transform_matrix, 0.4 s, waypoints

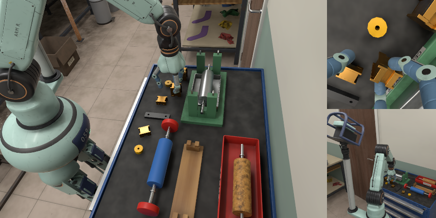R 473 105 1004, 0 0 -100, 99 -16 0, 46, tips 0 -50 147, 19 9 148, -20 9 148. Base. Camera 542 -523 1572, -13 67 -74, 99 6 -12
matrix: 0.159 0.987 -0.003 0.473 0.987 -0.159 0.003 0.105 0.003 -0.003 -1.000 1.004; gripper: 0.046; thumb: 0.000 -0.050 0.147; index: 0.019 0.009 0.148; middle: -0.020 0.009 0.148
base: 0.000 0.000 0.000

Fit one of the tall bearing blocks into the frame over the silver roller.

matrix: 0.167 0.986 -0.001 0.473 0.986 -0.167 0.004 0.105 0.003 -0.002 -1.000 1.024; gripper: 0.031; index: -0.002 0.007 0.139; middle: 0.002 0.006 0.139
